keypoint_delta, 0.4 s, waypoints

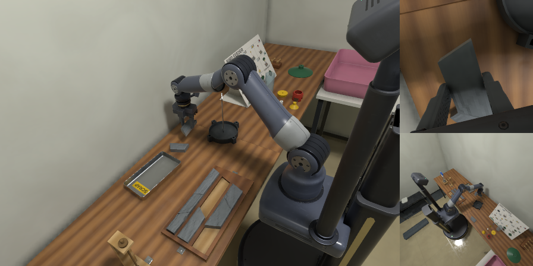R -136 781 994, 1 100 0, 89 -1 -46, 44. Base. Camera 866, -6 64 76, 100 10 0

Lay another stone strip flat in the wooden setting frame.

R526476357519502492499498497 B500500500
